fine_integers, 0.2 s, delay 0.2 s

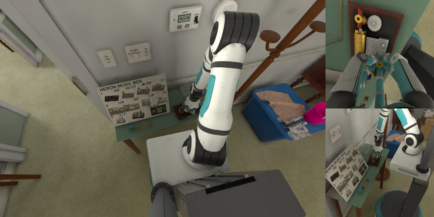R 401 -125 68, 0 0 -100, -85 53 0, 16, tips 0 -17 145, 15 -6 146, 9 12 145, -9 13 145, -16 -5 146. Camera 5 172 915, 46 -10 -88, -21 -98 0
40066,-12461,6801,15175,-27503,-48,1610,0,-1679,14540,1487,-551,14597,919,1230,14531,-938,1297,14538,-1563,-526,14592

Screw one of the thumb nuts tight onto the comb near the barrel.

40136,-12530,6431,15173,-27507,-17,101,0,-1166,14332,472,-252,14079,413,535,14130,-548,409,14050,-571,-114,13998
